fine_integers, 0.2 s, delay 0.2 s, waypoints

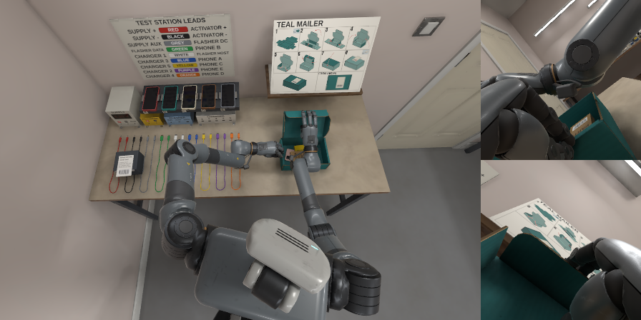R 742 -85 996, 93 23 -29, 28 8 96, 73, tips 17 3 124, 28 93 125, 6 93 125, -17 93 121. L 578 -7 902, 20 -62 -76, -21 73 -65, 0, tips 16 -40 123, 24 -51 125, 6 -49 125, -13 -47 121. Base. Camera 67 38 1940, 39 13 -91, 23 -97 -3
74215,-8487,99639,12556,16327,11980,7268,1746,347,12392,2775,9261,12499,560,9269,12476,-1674,9321,12122,57800,-670,90216,-4127,28155,-10316,0,1607,-3997,12331,2378,-5066,12498,560,-4899,12454,-1260,-4746,12089,0,0,0

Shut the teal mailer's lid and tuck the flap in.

74398,-8613,98900,12590,16417,11930,7392,1647,-151,12309,2723,8732,12580,560,9281,12478,-1657,9328,12123,57927,-686,89931,-4187,28242,-10122,0,1621,-4298,12262,2384,-4739,12422,560,-4867,12368,-1295,-4735,12090,-27,-2,4
